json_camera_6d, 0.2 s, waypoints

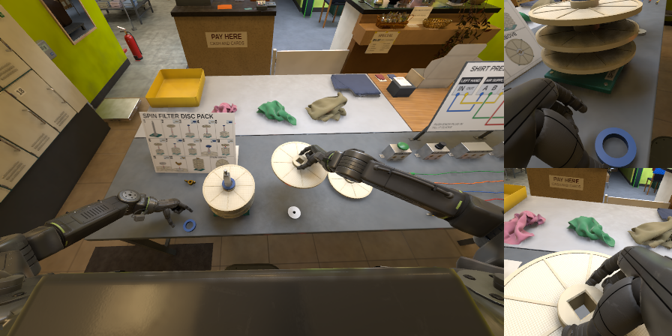R 178 -27 618, -56 35 75, 23 -81 54, 32, tips 13 9 105, 12 69 105, 5 38 53, -9 36 47, -18 35 43. L -289 204 694, 41 79 45, -70 59 -40, 50, tips 13 4 105, 12 -82 105, 5 -36 62, -9 -34 56, -18 -33 50. Base. Head -1 56. Camera 742, 0 -56 -83
{"right": {"position": [0.178, -0.027, 0.618], "rotation": [-0.797, -0.478, -0.369, 0.233, -0.807, 0.543], "gripper": 0.032, "thumb": [0.013, 0.009, 0.105], "index": [0.012, 0.069, 0.105], "middle": [0.005, 0.038, 0.053], "ring": [-0.009, 0.036, 0.047], "little": [-0.018, 0.035, 0.043]}, "left": {"position": [-0.289, 0.204, 0.694], "rotation": [0.579, 0.151, -0.801, -0.704, 0.589, -0.398], "gripper": 0.050, "thumb": [0.013, 0.004, 0.105], "index": [0.012, -0.082, 0.105], "middle": [0.005, -0.036, 0.062], "ring": [-0.009, -0.034, 0.056], "little": [-0.018, -0.033, 0.050]}, "base": [0.000, 0.000, 0.000], "head": [-0.015, 0.977]}

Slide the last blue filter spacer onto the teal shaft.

{"right": {"position": [0.114, -0.036, 0.585], "rotation": [-0.817, -0.317, -0.481, -0.004, -0.831, 0.556], "gripper": 0.017, "thumb": [0.014, 0.026, 0.102], "index": [0.014, 0.051, 0.103], "middle": [0.005, 0.038, 0.053], "ring": [-0.009, 0.035, 0.048], "little": [-0.018, 0.035, 0.043]}, "left": {"position": [-0.288, 0.208, 0.698], "rotation": [0.581, 0.155, -0.799, -0.705, 0.586, -0.399], "gripper": 0.050, "thumb": [0.012, 0.004, 0.105], "index": [0.012, -0.082, 0.105], "middle": [0.005, -0.037, 0.062], "ring": [-0.009, -0.034, 0.056], "little": [-0.018, -0.033, 0.050]}, "base": [0.000, 0.000, 0.000], "head": [-0.016, 0.976]}
